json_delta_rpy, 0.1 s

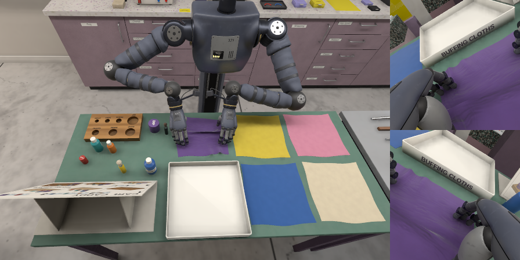R 406 -188 15, 4 19 -98, 100 0 4, 87, tips 15 -7 123, 21 92 125, 4 99 125, -12 93 122, -28 94 108. L 406 -25 14, 4 -19 -98, -100 0 -4, 91, tips 14 11 122, 21 -92 126, 4 -98 125, -12 -93 122, -28 -93 108. Base. Camera 978 -197 826, -59 6 -80, 6 100 3

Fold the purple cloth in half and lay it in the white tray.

{"right": {"grip": 0.70}, "left": {"grip": 0.79}}
